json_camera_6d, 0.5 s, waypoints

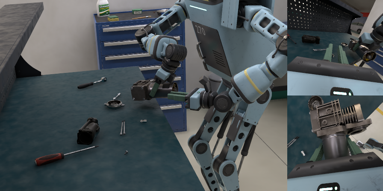R 56 -21 1845, -39 77 50, 43 -33 84, 70. L 111 0 1602, -90 -11 43, 44 -32 84, 18. Base. Camera 697, -5 -94 -34
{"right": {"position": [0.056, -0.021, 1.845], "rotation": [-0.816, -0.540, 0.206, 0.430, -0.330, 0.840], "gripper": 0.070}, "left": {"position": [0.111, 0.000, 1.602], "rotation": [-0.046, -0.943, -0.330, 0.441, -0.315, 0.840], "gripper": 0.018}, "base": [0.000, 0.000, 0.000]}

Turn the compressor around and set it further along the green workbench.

{"right": {"position": [0.058, -0.028, 1.843], "rotation": [-0.807, -0.559, 0.190, 0.430, -0.336, 0.838], "gripper": 0.060}, "left": {"position": [0.112, 0.000, 1.602], "rotation": [-0.044, -0.943, -0.330, 0.441, -0.315, 0.841], "gripper": 0.018}, "base": [0.004, 0.044, -0.016]}
